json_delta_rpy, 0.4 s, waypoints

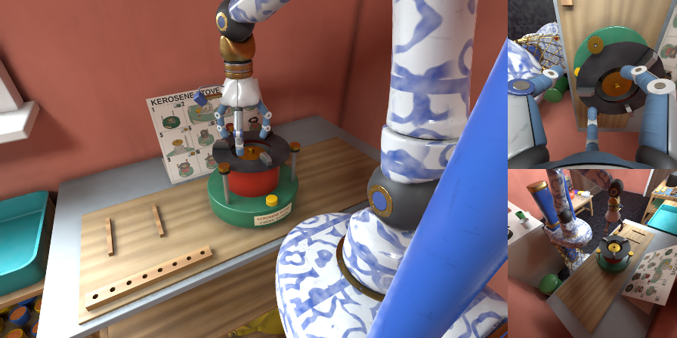R 415 106 1051, -1 1 -100, 86 -52 -1, 93, tips 0 -55 147, 47 27 147, -47 27 147. Base. Camera -107 336 1366, 73 -36 -58, -46 -89 -3

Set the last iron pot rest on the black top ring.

{"arm": {"position": {"x": -96.8, "y": -13.2, "z": 27.0}, "rotation": {"roll": -0.5, "pitch": -0.4, "yaw": 0.0}, "grip": 0.78, "thumb": {"thumb_x": 0.0, "thumb_y": -8.5, "thumb_z": -0.1}, "index": {"index_x": 8.0, "index_y": 4.0, "index_z": -0.2}, "middle": {"middle_x": -8.0, "middle_y": 4.9, "middle_z": -0.2}}, "base": {"forward": 0.0, "left": 0.1, "turn_left": 0.0}}
